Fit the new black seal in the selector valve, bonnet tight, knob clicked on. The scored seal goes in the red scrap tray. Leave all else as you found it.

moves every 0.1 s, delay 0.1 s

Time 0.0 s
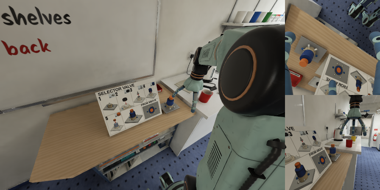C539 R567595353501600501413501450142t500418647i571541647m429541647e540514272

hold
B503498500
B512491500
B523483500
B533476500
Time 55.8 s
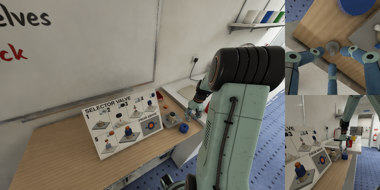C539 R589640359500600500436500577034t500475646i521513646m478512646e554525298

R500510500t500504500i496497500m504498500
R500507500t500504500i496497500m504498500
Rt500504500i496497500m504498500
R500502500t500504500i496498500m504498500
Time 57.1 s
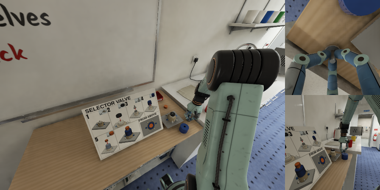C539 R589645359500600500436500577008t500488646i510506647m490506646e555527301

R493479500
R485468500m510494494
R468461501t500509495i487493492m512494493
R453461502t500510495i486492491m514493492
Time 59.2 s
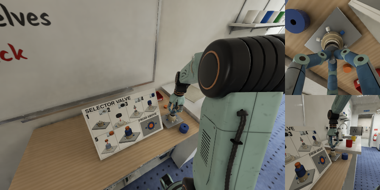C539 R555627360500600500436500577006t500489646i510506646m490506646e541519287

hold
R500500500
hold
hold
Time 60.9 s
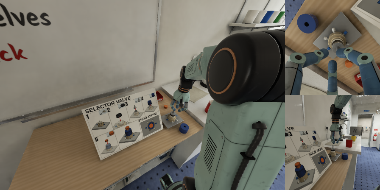C539 R559616354500600500436500577024t500480646i517510646m483510646e541516278

R526536466t500487500
R520540474
R512534484m498501500
R505523493
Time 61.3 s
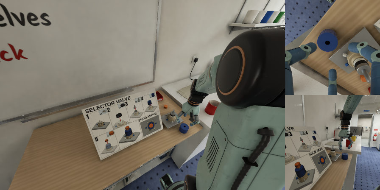C539 R570630340499600500436499577069t500457646i537521647m463521646e542515277

R501512498
hold
hold
hold
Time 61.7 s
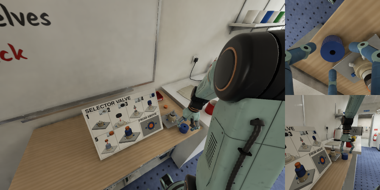C539 R571637338500600500436500577070t500457646i538522647m463522646e544516280

R500505500
R500510500
R500512500
R500512500t500505500i496498500m504497500
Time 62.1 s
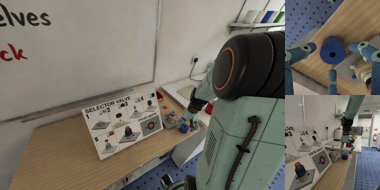C539 R571639339500600500436500577070t500457646i538522647m463522646e544517281

R500510500
R500506500i496498500
R500503500t500505500i496498500m504498500
R500502500i496497500m504498500
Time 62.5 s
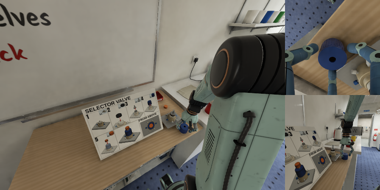C539 R571643339500600500436500577062t500462646i534520647m466519646e545518284

Rt500504500i496497500m504498500
Rt500504500i496497500m504498500
Rt500504500i496498500m504498500
Rt500499500i499500500m504498500
Rt500505499i493496498m506497498
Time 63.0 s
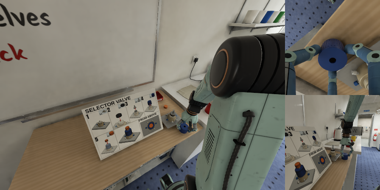C539 R571643339500600500436500577051t500467647i530517647m471517647e545518285

Rt500516495i479488492m519489492
R500500500500499500500t500527489i468481482m531482483
R500498500500497500500t500529487i465480479m534480480
R500494500500494500500
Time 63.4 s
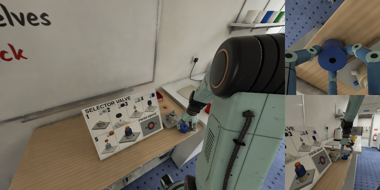C539 R571643339500600500435500576047t500468646i528516646m473516646e545518285

R500488500500483500500
R500481500500470500500
R499469501500459500500
R497460504500454501500
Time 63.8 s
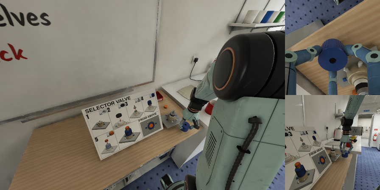C539 R571637338500600500413500550047t500469646i528516646m474516646e544517281

R493455510500451501500
R487455517500450500500
R480462526500450500500
R475471532500451501500
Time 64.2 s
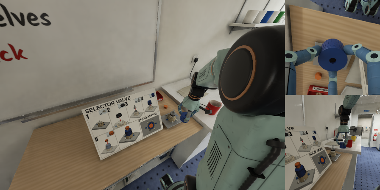C539 R567617344500600500403501477047t500469646i528516646m474516646e540514272

R475484534500451501500
R476495532500452501500
R483504521500462501500
R491508511501473501500
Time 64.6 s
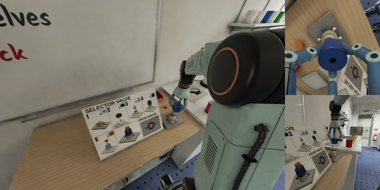C539 R556611358500600499443500418047t500469646i528516646m474516646e540516278

R497506504501485500500
hold
hold
hold
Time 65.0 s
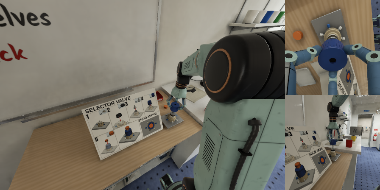C539 R555613360501600500460500409047t500469646i528516646m474516646e540517281

R500505499
R500512499m532479481
R500518500
R501520500
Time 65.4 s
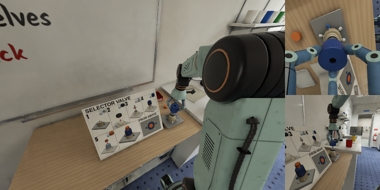C539 R555617360501600500459500409047t500469646i528516646m473516646e540517282

R501519500
R500516500
R499514500
R500511500
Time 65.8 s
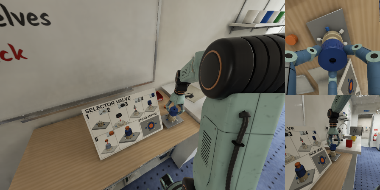C539 R555625360500600500459500409047t500469646i528516646m473516646e541519286

R500510500
R500509500
R500507500
R500506500
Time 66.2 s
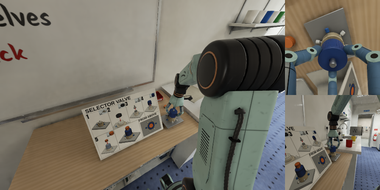C539 R555629360500600500459500409047t500469646i528516646m473516646e541520288

R500504500
R500503500
hold
hold
R501501500500511500500
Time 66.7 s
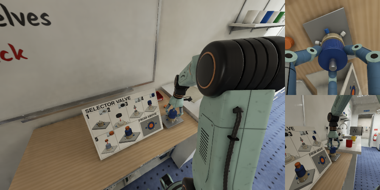C539 R555631360500600500459500409046t500469646i527516646m473516646e541520289

R501501500500525500500
R500501500500539500500
R500501500500550500500
R500501500500554500500
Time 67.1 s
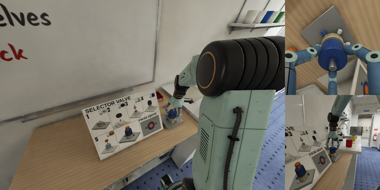C539 R555631360500600501431501428046t500469646i527516646m473516646e541520289

R500501500499555500500
R500501500499555500500
R500501500500555500500
R500501500500555500500
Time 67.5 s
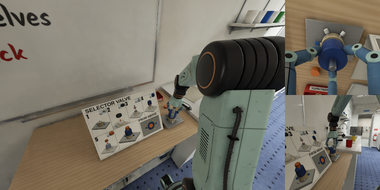C539 R555631360500600500400500503046t500469646i528516646m473516646e541520289

R500501500500556500500
R500501500500554499500
R500501500499555499500
R500501500500555500500
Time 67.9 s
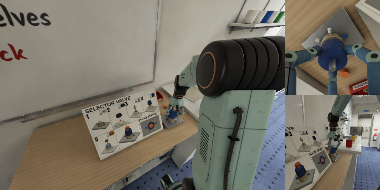C539 R555631360501600500435500576046t500469646i528516646m473516646e541520289

R500501500500556500500
R500501500500555500500
R500501501500555500500
R500501501500554499500
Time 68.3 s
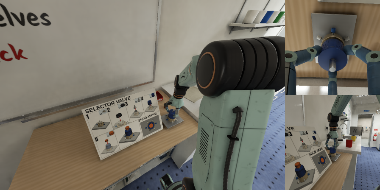C539 R555631360500600500513500599046t500469646i528515646m473516646e541520289

R500501500500555499500
R500501500500555500500
R501501501500554500500
R501501501500555499500
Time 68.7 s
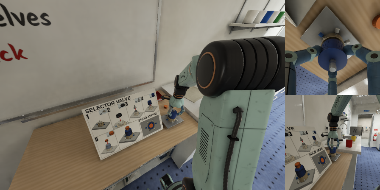C539 R555631360500600500582500557046t500469646i527516646m473516646e541520289

R500501500500555499500
R500501500500554500500
R501501500500555500500
R501501500500555499500
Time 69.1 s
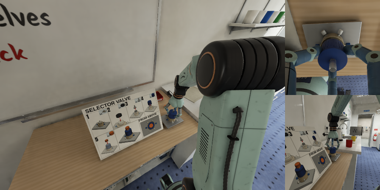C539 R555631360500600500597500478046t500469646i527516646m473515646e541520289

R501501500500554499500i467481481m532479480
R501501500500555500500
R501501500499552500500
R500501500499544499500
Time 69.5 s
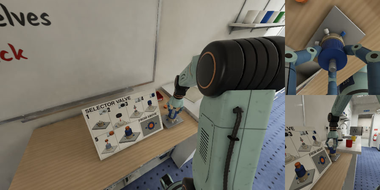C539 R555631360500600501549501413046t500469646i527515646m473515646e541520289

R500501500499532499500t500521491i474485487m526484486
R501500500500518500500t500507498i491494497m509494497
R501500500500504500500t500499500i501500500m499500500
R500500500500489500500t500497500i503501500m498501500
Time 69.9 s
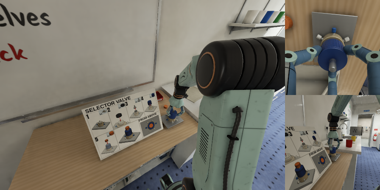C539 R555631360500600500500500400047t500468646i527516646m472515646e541520289

R500500500500475500500t500495500i504502500m496502500
R500500500500461500500t500493500i506504500m494504500
R500500500500450500500t500493500i506503500m494505500
R500500500500446501500t500496500i504502500m496503500
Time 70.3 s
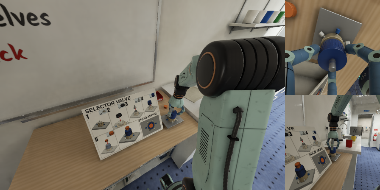C539 R555631360500600500535500406057t500463646i532518646m468517646e541520289

R500500500500445501500m499501500
R500500501500445500500t500500501
R500500500500444500500
R500500500500444501500i500500501
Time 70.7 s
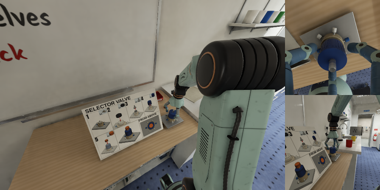C539 R555631360500600500593500463066t500459646i535520646m465520646e541520289

R500500500500444501500
R500500500500445500500
R500500500500445500500
R500500500500444501500
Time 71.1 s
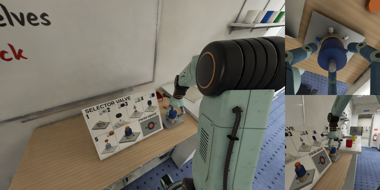C539 R555631360500600500589500545066t500459647i536520647m465520646e541520289

R500500500500444501500
R500500500500444500500
R500500500500444500500
R500500500500445501500
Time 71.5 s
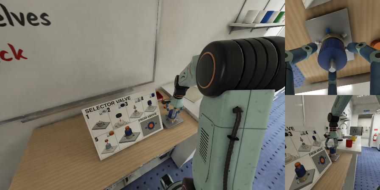C539 R555631360500600500523500597065t500459647i535520647m465520646e541520289

R500500500500444501500
R500500500500444500500
R500500500500445500500
R500500500500445500500
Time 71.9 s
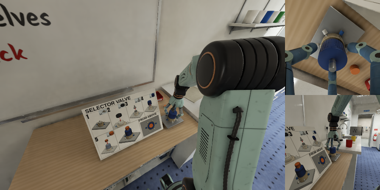C539 R555631360500600500442500582065t500459647i535520647m465520646e541520289

R500500500500444500500
R500500500500444500500
R500500500500444501500
R500500500500444501500
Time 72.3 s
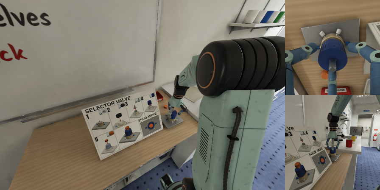C539 R555631360500600500401500511065t500459647i535520647m465520646e541520289

R500500500500445500500t500505500i495498500m504498501
R500500500500444500500
R500500500500447501500t500506500i495498500m504498500
R500500500500460501500t500506500i495497500m505497500
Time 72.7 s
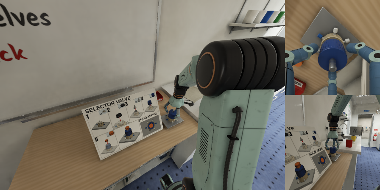C539 R555631360500600500426500432059t500463647i532519647m467519647e541520289

R500501500500475500500t500506500i495497500m505497500
R500501500500488500500t500506500i495497500m505497500
Rt500502499i498499499m502499499
Rt500512496i485491494m515492494
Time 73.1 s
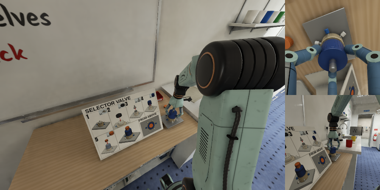C539 R555632360500600500461500408050t500468647i529517647m471517647e541520290

Rt500523490i472483485m528484486
R500500500500502500500t500530486i464478478m536480479
R500500500500511500500
R500500500500524499500
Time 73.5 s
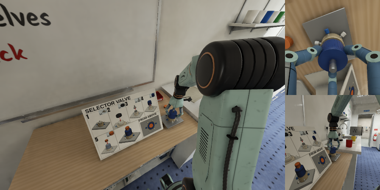C539 R555632360500600500461500408047t500469646i527516646m473516646e541520290

R500500500500539499500i465480479m533479480
R500500500500549500500
R500500500500554500500
R500500500500555499500
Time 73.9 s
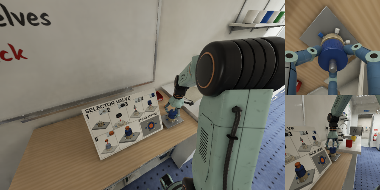C539 R555632360500600500419500442046t500470646i528515646m474516646e541520290

R500500500500554499500
R500500500500554499500
R500499500500555499500
R500499500500555500500
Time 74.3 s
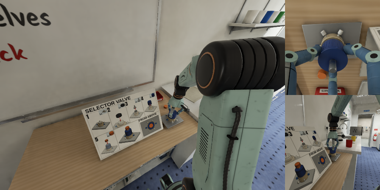C539 R555632360500600500402500522046t500470646i528515646m474516646e541520289

R500500500500555500500i464481479
R500500500500554499500
R500499500499555499500
R500499501500555500500
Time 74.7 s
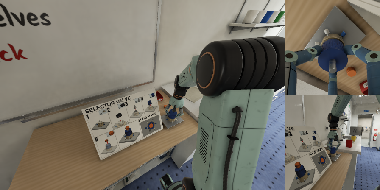C539 R555632360500600500451500587046t500469646i528515646m474516646e541520289

R500500501500556500500
R500499501500555499500
R500499501499555499500
R500500501500555500500
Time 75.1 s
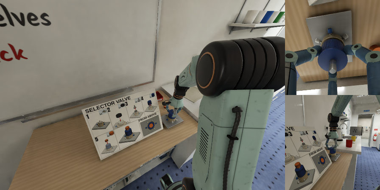C539 R555632360500600500532500595046t500469646i527515646m473516646e541520290

R501499501500555500500
R501499500500554500500
R501500500500555499500
R501499500499556499500
